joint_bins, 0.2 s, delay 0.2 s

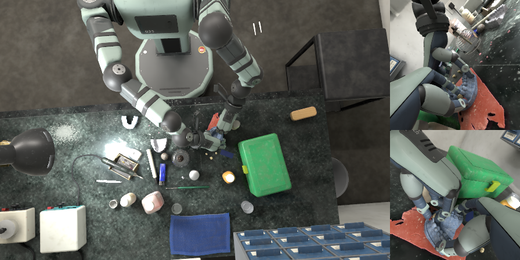R joints 104 -13 69 46 34 -35 -54, 537 200 26, -31 20 -93, 57 82 -2, 56, tips 12 7 104, 20 74 106, 6 79 105, -9 36 46. L joints 140 -9 -36 124 -61 22 -36, 507 220 28, 24 -11 -96, -88 39 -27, 1, tips 13 -29 105, 14 -47 105, 5 -37 58, -9 -35 51. Torso joints 566. Camera 608 123 1036, -10 0 -100, 4 100 -1

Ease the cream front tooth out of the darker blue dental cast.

128 128 128 128 128 128 128 131 128 128 128 128 128 128 128 128 128 128 128 128 130 128 127 129 128 127 128 0 128 128 128 128 128 128 128 128 128 128 128 128 128
